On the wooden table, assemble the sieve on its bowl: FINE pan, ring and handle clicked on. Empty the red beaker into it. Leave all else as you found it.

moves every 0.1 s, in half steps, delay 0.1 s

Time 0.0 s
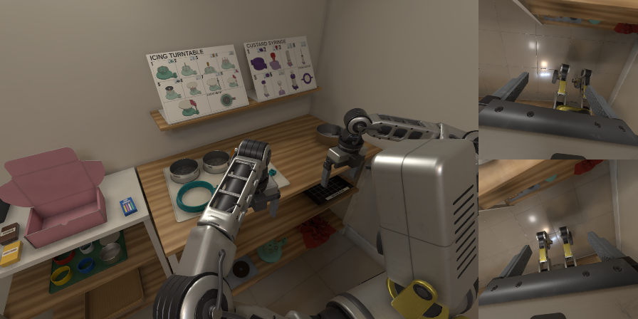C536 R582624394500600500593500536110e651582376 L507621351500600500593500537110e484581284

hold
E490501
E464502
E431504
E404505
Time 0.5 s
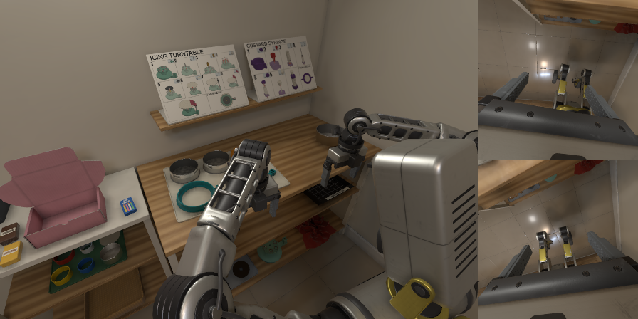C536 R582624394500600500593500536110e651582376 L507621351500600500593500537110e484581284

E393506
E403506
E432504
hold
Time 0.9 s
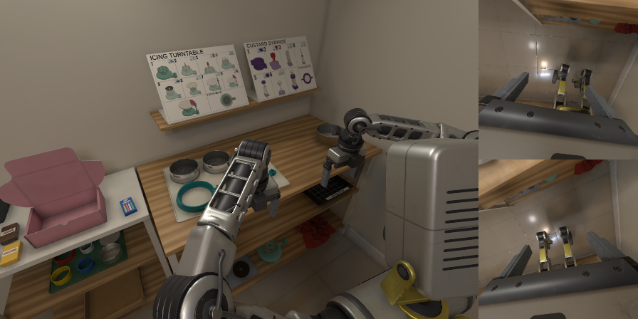C536 R582624394500600500593500536110e651582376 L507621351500600500593500537110e484581284

hold
hold
hold
hold
hold
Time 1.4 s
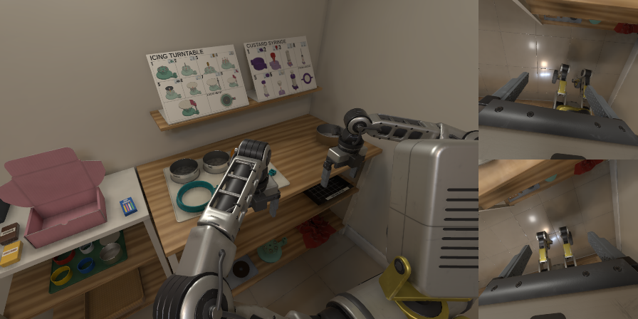C536 R582624394500600500593500536110e651582376 L507621351500600500593500537110e484581284

hold
R500496500 L500496500
R500486500e500486500 L500486500e500486500
R500472500e500470500 L500472500e500470500
R500460500e500460500 L500460500e500460500
R500452500e498458500 L500452500e502456500
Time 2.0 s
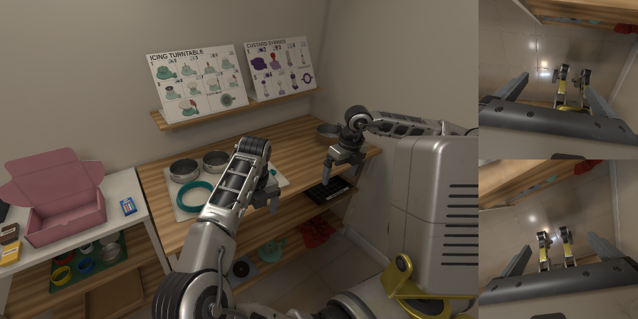C536 R582620394500600500593500536110e650577376 L507616351500600500593500537110e484576284

R500448500e498456498 L500448500e502454500
R500454500e498456500 L500454500e502456500
R500458500e500458500 L500460500e500458500
R500460500e500458500 L500460500e500460500
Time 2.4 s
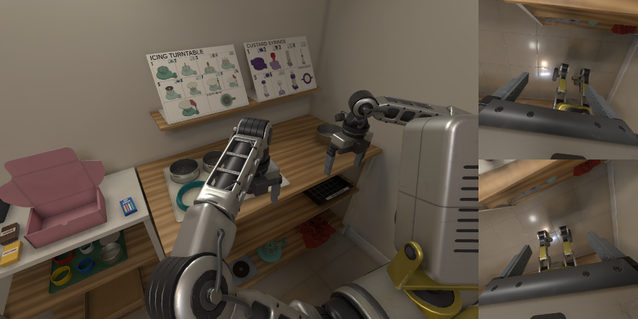C536 R582610394500600500593500536110e650567376 L507606351500600500593500537110e484566284

R500460500e500458500 L500458500e500460500
R500460500e500458500 L500458500e500460500
R500460500e500460500 L500460500e500460500
R500460500e500460500 L500462500e500460500
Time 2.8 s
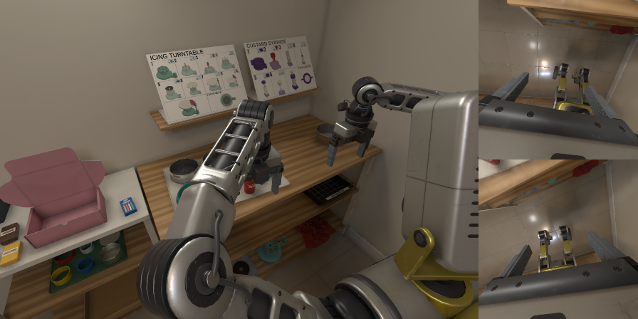C536 R582602394500600500593500536110e650561376 L507598351500600500593500537110e484560284

R500460500e500460500 L500460500e500460500
R500460500e500460502 L500460500e500460500
R500460500e500460502 L500460500e500460500
R500462500e500460500 L500462500e498460500
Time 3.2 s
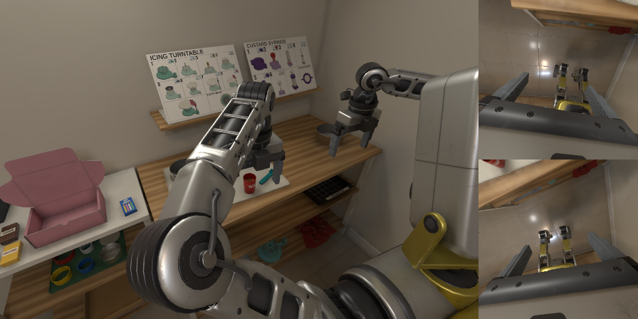C536 R582592394500600500593500536110e650550376 L507588351500600500593500537110e484549284

R500470500e502460502 L500470500e496462498
R500480500e502470502 L500482500e496472498
hold
R500500500
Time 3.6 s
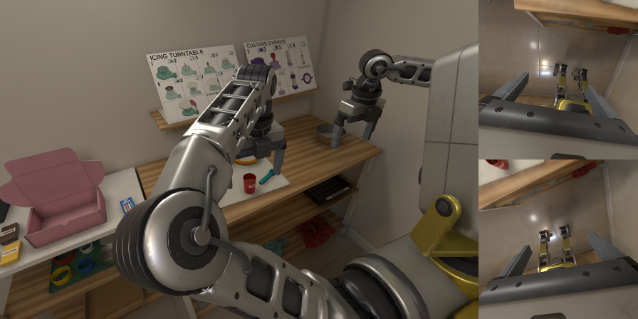C536 R582587394500600500593500537110e651544376 L507583351500600500593500537110e484543284

hold
hold
hold
L496498500
L488498498502498500500
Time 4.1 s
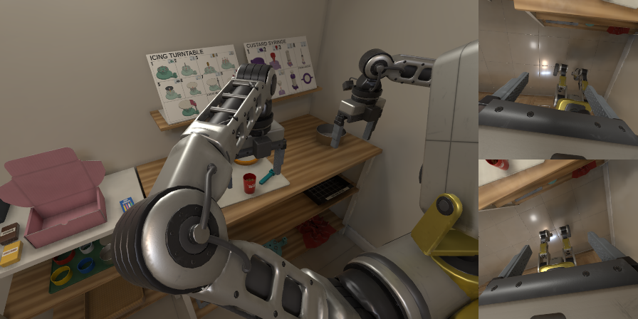C536 R582587394500600500593500536110e651544376 L507583351500600500593500537110e484543284

L474496495504494500500
L460494489506488502500e493508472
L444494485508486502500e493510462
L431494480510484502500e487518456
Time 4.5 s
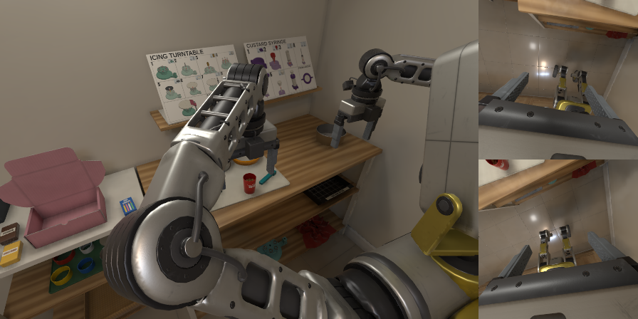C536 R582587394500600500593500536110e651544376 L501582349499600503591499542110e482545279

L419498474510480500500e483528452
L411504468510478500500e481534448
L405512460510478498500e481542444
L403522456510478498500e479550444
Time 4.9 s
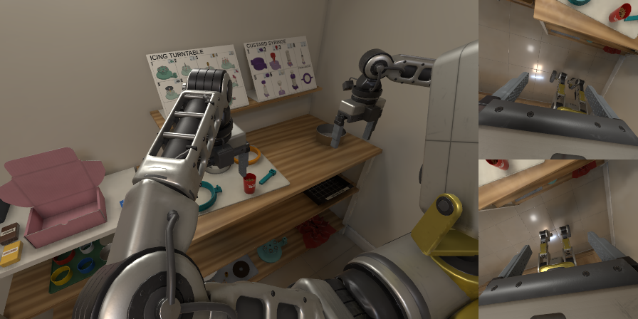C536 R582587394500600500593500536110e651544376 L485582344499599510585496553110e479550271

L403534452510478496500e477560447
L407546454508480494500e475568453
L415560458506484492500e473576463
L425574464504488490500e473580475
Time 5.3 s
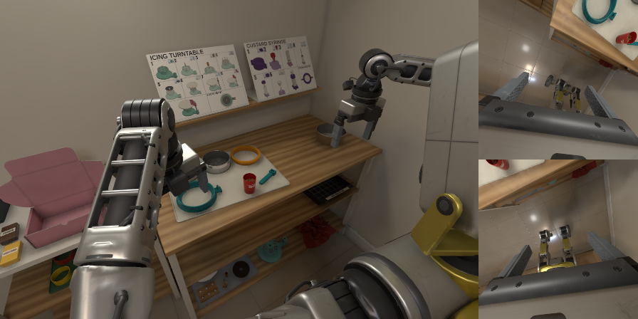C536 R582586394500600500593500536110e651544376 L465589334501598518575488565110e474563259

L437586476500492490500e474586485
L452592489498496490500
L464596503498502490500e476580511
L478596517496506492500e475582525
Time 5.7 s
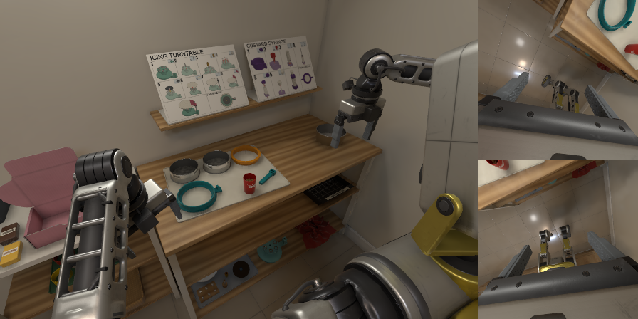C536 R582587394500600500593500536110e651544376 L450609329509598519569480569110e467585256

L491592530494512496500e475572539
L501584542492516498500e479566549
Re500498498 L511574550492518500500e483556554
L517562556492520504500e485544558
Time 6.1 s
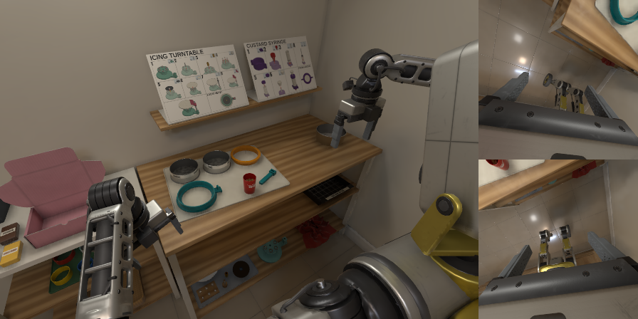C536 R582586394500600500593500536110e651544376 L448626335513598514574480564110e463597263

L519548558492522506500e489534560
L521540556492522508500e491524562
L519532554494522510500e495516556
L519522550494520512500e497510550
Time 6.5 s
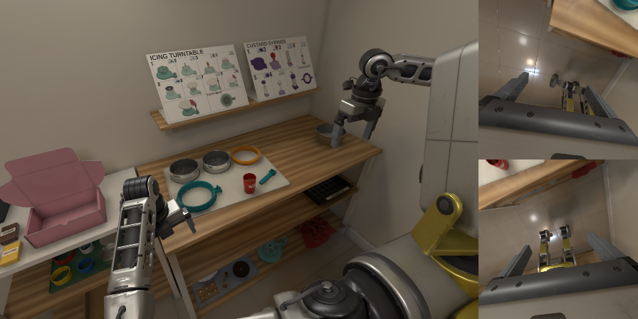C536 R582587394500600500593500536110e651544376 L453638349510599506585488551110e461606279

L517516544494518510500e499504546
L515510536496516510500e499498542
L513506528496512508500e501500528
L508502520498508508500e501500522
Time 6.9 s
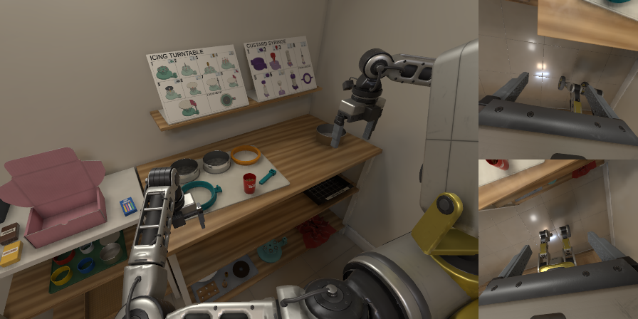C536 R582587394500600500593500536110e651544376 L456641357504600501591496541110e460606287

L504500512498506504500e500496512
L500500506e500498506
L500500502500500500500
hold
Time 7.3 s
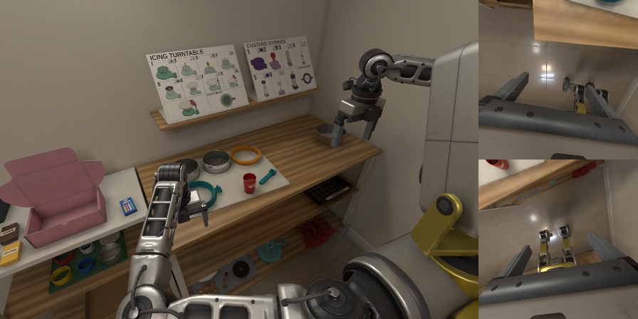C536 R582587394500600500593500536110e651544376 L457641360500600500593500537110e460605290

hold
hold
B502500505
B508500516
B516500530
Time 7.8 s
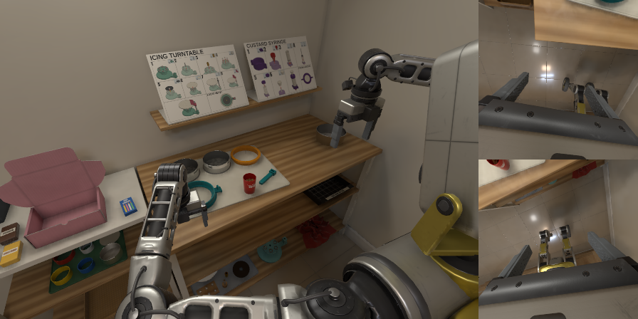C536 R580586395500600500592500538110e649544378 L456641358500600500592500539110e460606289

L498504500 B524501543
R496502502 B530502555
L498500498 B534502564
L498500498 B537502570
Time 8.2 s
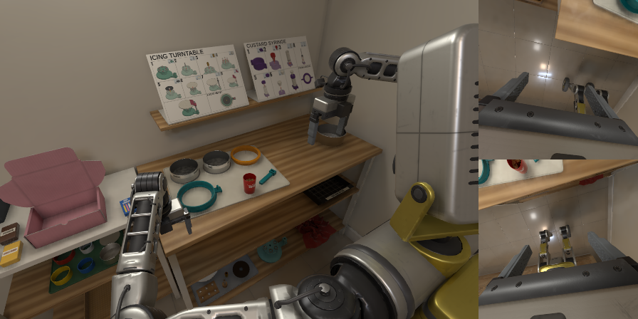C536 R558587403500600500585500552110e629544397 L442641347500600500585500552110e457606279

B539502574
B539503574
R498500499 B538503572
B535503566
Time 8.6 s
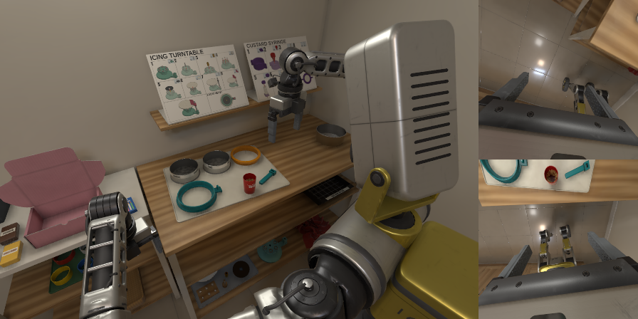C536 R527587408500600500572500569110e598544418 L426641328500600500572500570110e456606265

B530502558
B525501547
R503498499 B518500535
B511500521
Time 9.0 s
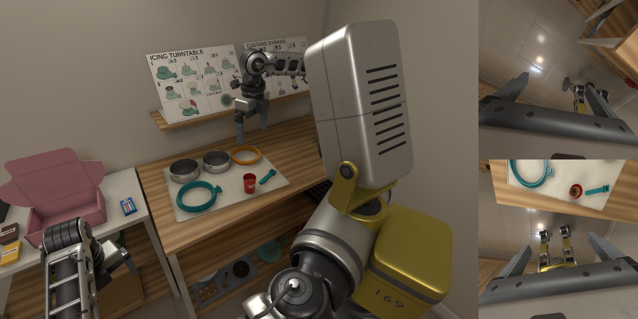C536 R506587408500600500561500579110e575544427 L418642314500600500561500580110e457606256

L501498503 B505500506
R504498500 B509500487
B520500468
R499502506 L499502506 B532499452
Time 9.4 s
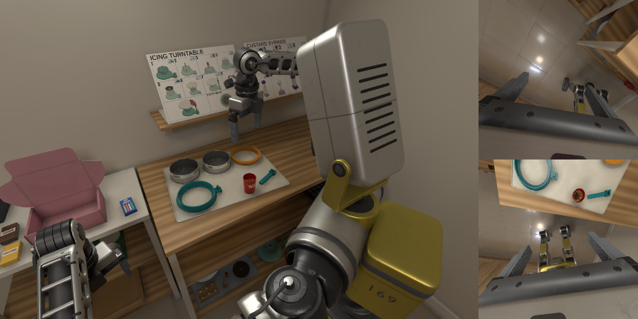C536 R506586412500600500563500578110e574544430 L414641320500600500563500578110e451606262

R496504507 L496504507 B540498443
B542497439
B539498443
B531499455
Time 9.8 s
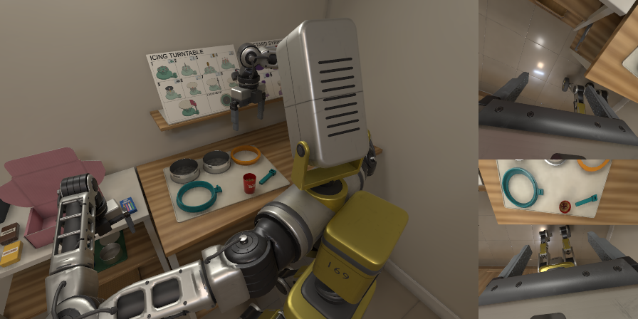C536 R508587433500600500576500565110e579544439 L402642359500600500575500566110e428606295

B519499472
B507499489
R502498494 L502498494
hold
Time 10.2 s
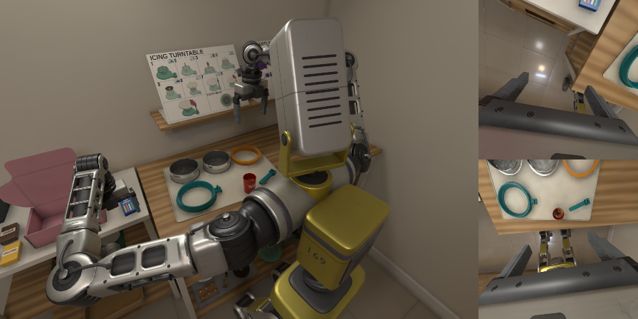C536 R510586439500600500579500561110e581544441 L400641370500600500579500562110e423606305

hold
hold
hold
hold
hold
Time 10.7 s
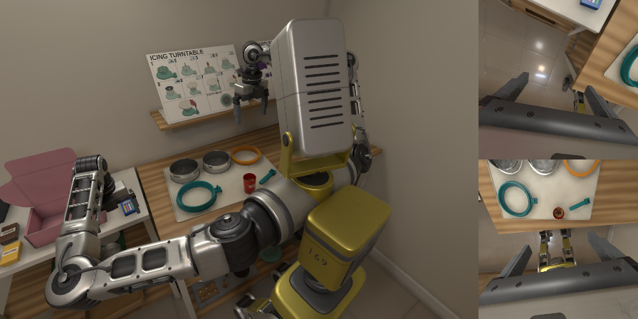C536 R510586439500600500579500562110e581544441 L401642370500600500579500562110e423606304

R490522514499512502492
R480546528499528502480
R470570544497540503500
R464582550497548503487e476522518
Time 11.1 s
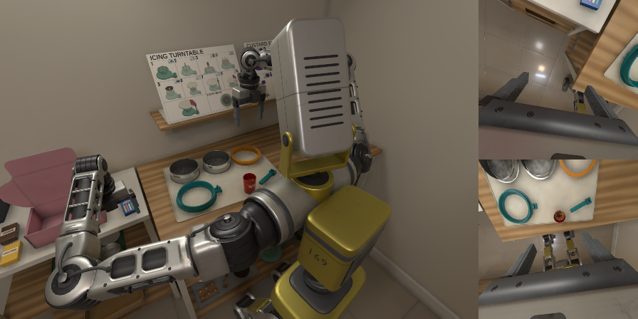C536 R507593443499600500586501550090e580545442 L400642370500600500579500562110e423606304

R463588554499552504500e471522517
R461588554501552504488e469524516
R460586555500552506500e466530518
R462586556500552506487
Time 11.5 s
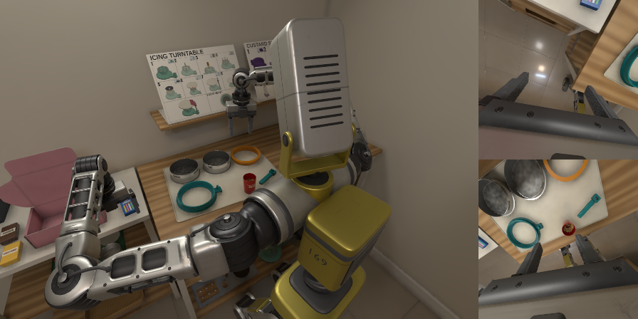C536 R499612454496600500599504515065e574551446 L400642370500600500579500562110e423606304

R462588556500552506500e464548525
R462588556500552506487e460550524
R460588555500550506500e458558524
R460586555503550505488e457562520
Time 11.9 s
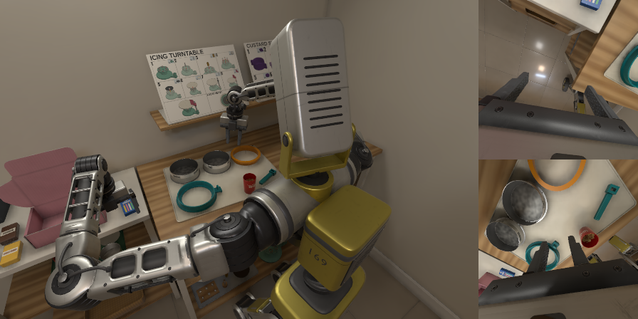C536 R490633468492600502596508472039e563563452 L400641370500600500579500562110e423606304

R462586556503552505500e455564515
R465582553503548505497e458566511
R475568537503534503500e469556508
R487550519501518502500e478536504
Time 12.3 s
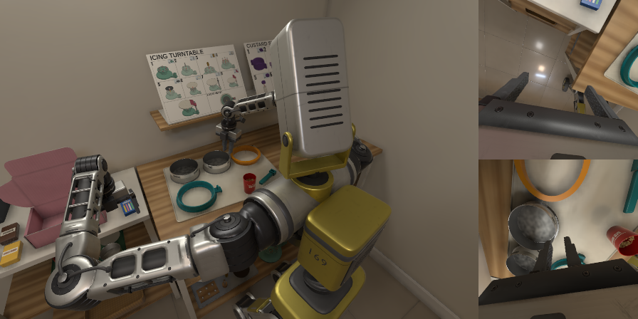C536 R483649477491599506582511444024e556574454 L400642370500600500579500562110e423606304

R494526509501508502500e491516502
R497512503
R498502499
hold
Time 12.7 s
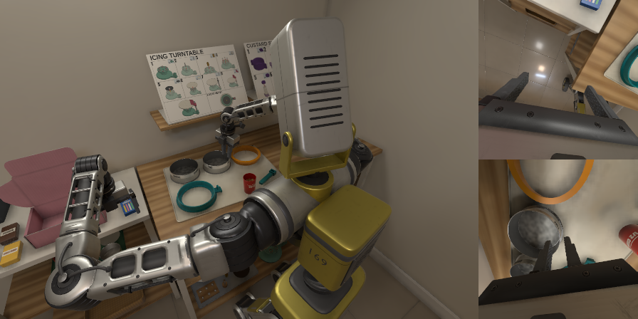C536 R482654479490599507579512439024e553579455 L400642370500600500579500562110e423606304

hold
hold
R500510500
R498522499
R498534501
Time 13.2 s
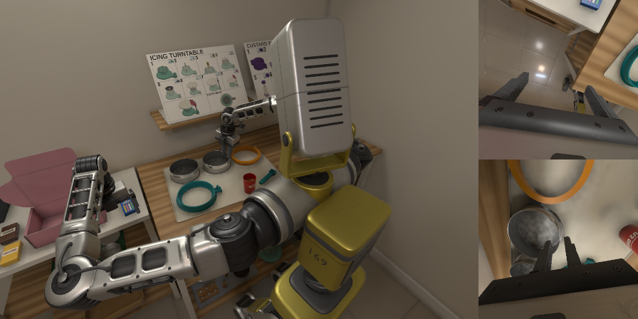C536 R482655479490599508579512440024e553579455 L400642370500600500579500562110e423606304

R497540503
R495544503
R495548503
R497544503
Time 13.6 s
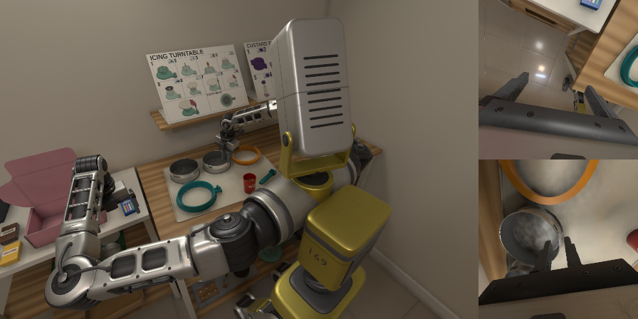C536 R481664480490599507579512440024e550586455 L400642370500600500579500562110e423606304

R497536503
R498520501
hold
R500500500
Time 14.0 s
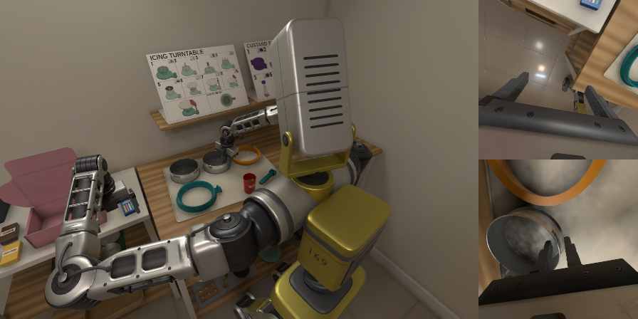C536 R480670480490599507579512440024e549589455 L400642370500600500579500562110e423606304

R500500500500500500476
hold
hold
hold
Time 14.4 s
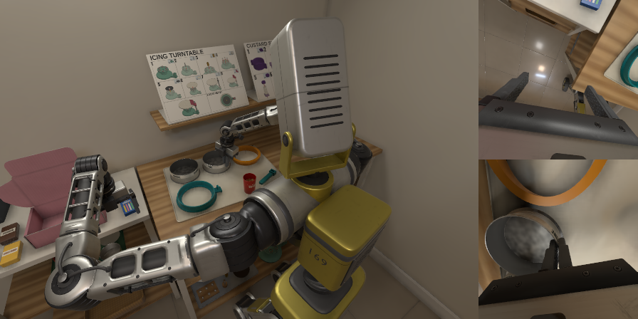C536 R480670480490599508579512440003e549589455 L400642370500600500579500562110e423606304

hold
hold
R500476500
R501450498
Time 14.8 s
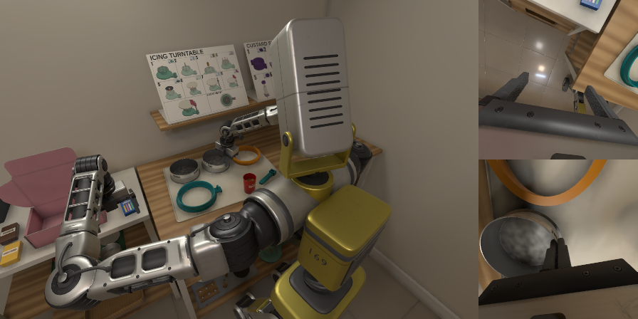C536 R480669480491599507579512440002e549588455 L400642370500600500579500562110e423606304

R496424491500492500500
R490420477499480498500
R478444451497458495500
R469478425497440495500e475486485
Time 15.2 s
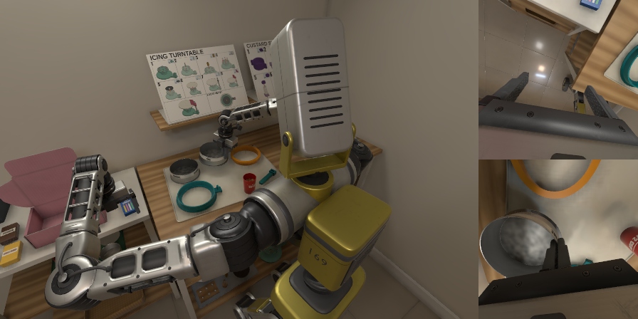C536 R478654475491599505588510453002e550581454 L400642370500600500579500562110e423606304

R465498414498430493500e468494481
R467498416498428491500
R467500416498428491500
R465500416500428494500
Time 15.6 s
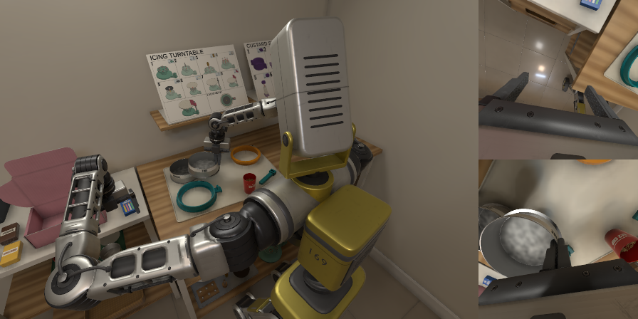C536 R471654456496600500600504504002e542581449 L400642370500600500579500562110e423606304

R466502418502430494500
R469504423502434494500
R477516446501454496500
R487524472501476498500
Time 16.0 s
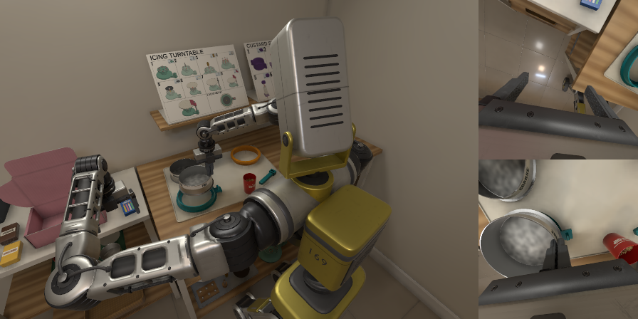C536 R464655441501600500588499548002e534583443 L400642370500600500579500562110e423606304

R497520489500490500500
R499510498500496500500
R500502500
hold
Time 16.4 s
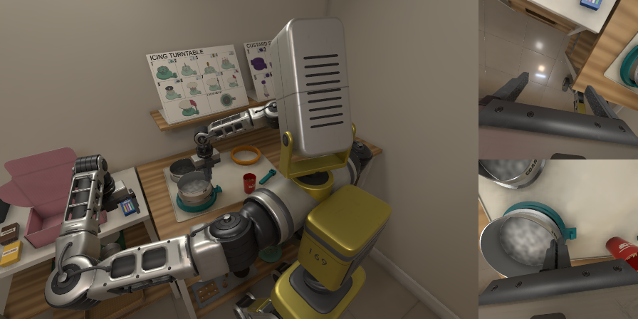C536 R464658439501600500586499552002e533585443 L400642370500600500579500562110e423606304

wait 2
R501510498
R501520498
R501528498
R501530498
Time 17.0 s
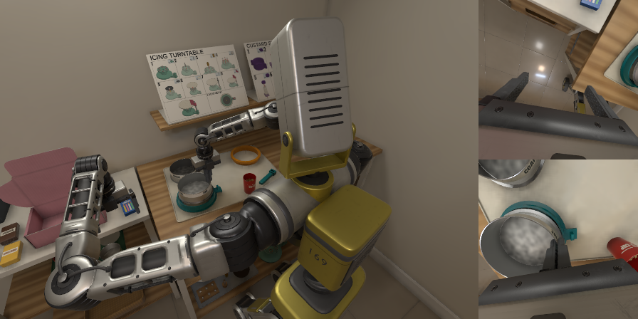C536 R464661439501600500586499552002e532587443 L400642370500600500579500562110e423606304

R501530498
R500526500
R500516500
hold
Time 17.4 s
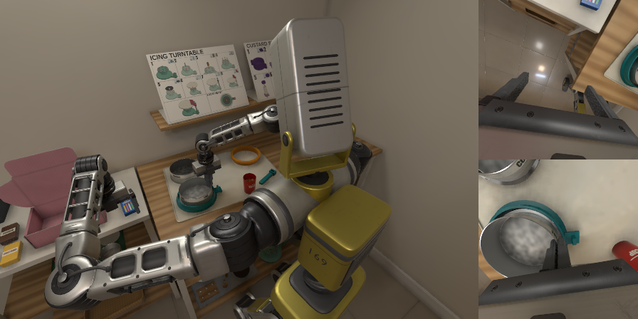C536 R464667439501600500586499552002e532590443 L400642370500600500579500562110e423606304

hold
hold
R502500501501500498517
hold
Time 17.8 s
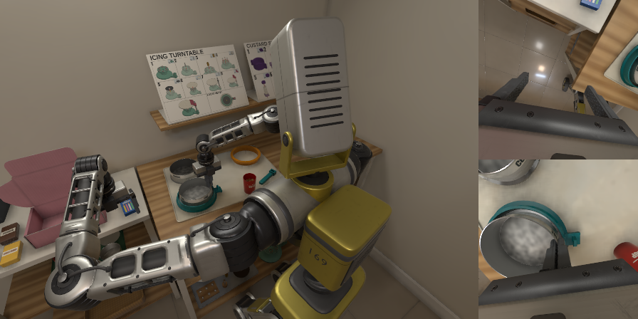C536 R464667439501600501586499552017e532590443 L400642370500600500579500562110e423606304

R500500500
hold
hold
hold
R500474500e502480499
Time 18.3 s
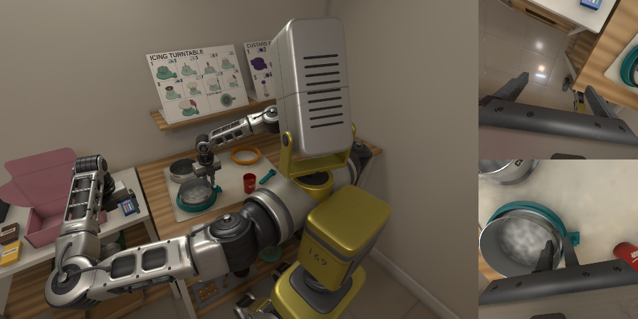C536 R464667439501600501586499552019e532590443 L400642370500600500579500562110e423606304

R505450505500502500500e510466503
R526448526500518500500e528462518
R551464549500534500503e551466535
R567482568500544500500e565474543
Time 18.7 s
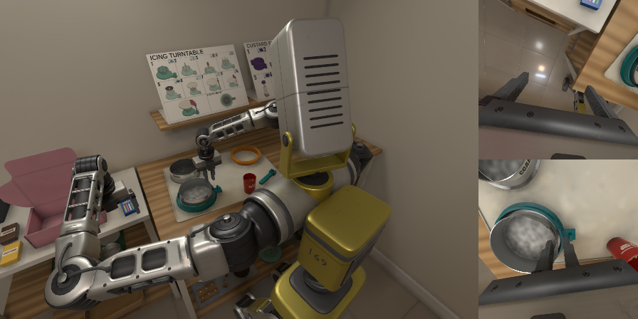C536 R466660441501600501588498547019e535584444 L400642370500600500579500562110e423606304

R574494572500550500500e569480542
R576500572498552499500e571482536
R575500574499552502503
R575500574500550500500
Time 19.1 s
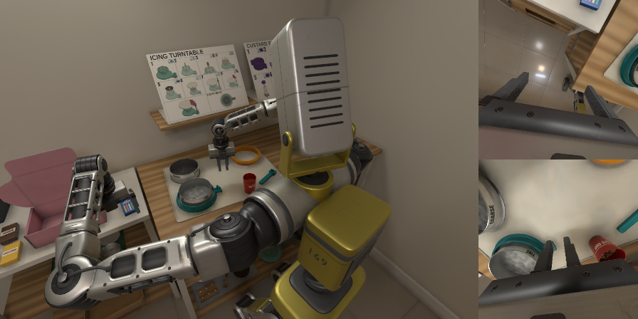C536 R483657458501600500600499509025e553578455 L400642370500600500579500562110e423606304

R573498574500550500500
R574500572500550500500
R576500572500550500503
R575500574500550500500
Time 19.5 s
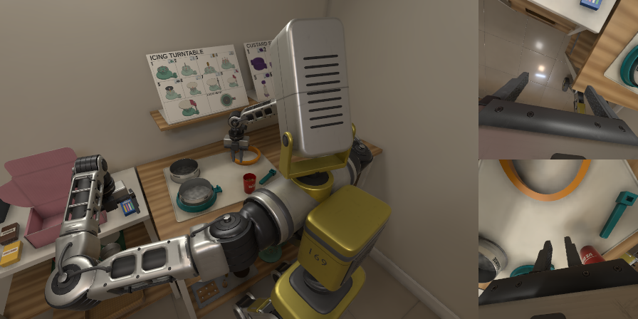C536 R497657472500600500597500476025e564578458 L400642370500600500579500562110e423606304

R573500574500550500500e564520515
R574504572501550498500e556524513
R569510566501546498500
R546522546502530501500
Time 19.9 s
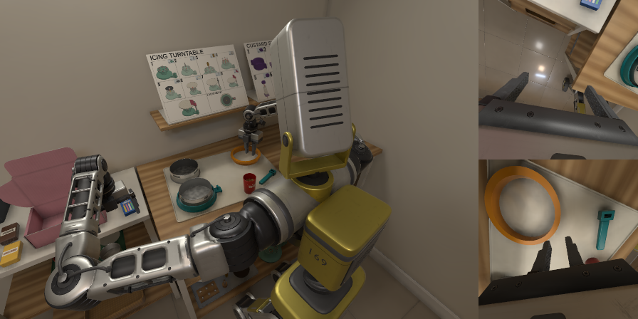C536 R515658489500600500579500438028e579582462 L400641370500600500579500562110e423606304

R523530523502514501500
R506524508500506500500
R501510502
hold
